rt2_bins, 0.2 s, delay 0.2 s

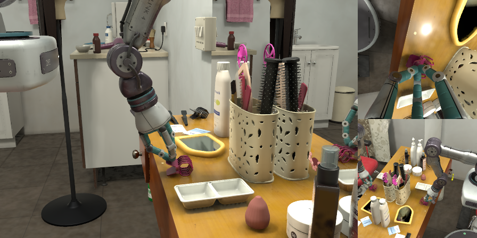R 371 39 42, 39 5 -92, 91 -20 37, 0, tips 0 -4 123, 6 3 124, -6 3 124. Camera 263 -688 326, 17 95 -26, 98 -18 -1

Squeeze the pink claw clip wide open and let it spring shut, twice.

0 128 128 124 128 128 128 182 128 143 114 112 118 105 144 118 106
